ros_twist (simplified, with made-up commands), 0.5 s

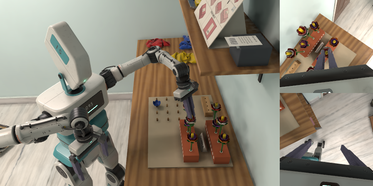R 384 -217 341, 0 0 -100, 0 -100 0, 128. L 550 317 272, 30 -5 -95, -20 -98 -1, 14. Base. Camera 945 -559 1164, -50 61 -61, 80 59 -8

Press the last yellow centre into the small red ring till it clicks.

right_twist: {linear: {x: 0.000, y: 0.000, z: 0.000}, angular: {x: 0.00, y: 0.00, z: 0.00}}
right_gripper: {position: 0.128}
left_twist: {linear: {x: 0.000, y: 0.000, z: -0.002}, angular: {x: 0.00, y: 0.00, z: 0.00}}
left_gripper: {position: 0.032}
cmd_vel: {linear: {x: 0.000, y: 0.000}, angular: {z: 0.000}}
